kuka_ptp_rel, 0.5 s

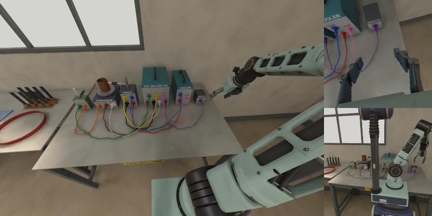R joints 84 29 59 106 -17 38 -23, 509 -273 1032, 43 2 -90, 4 -100 0, 90. Torso joints 344. Base. Head -4 46. Camera 0 129 1481, 69 -5 -72, -7 -100 0

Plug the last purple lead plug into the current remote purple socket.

END
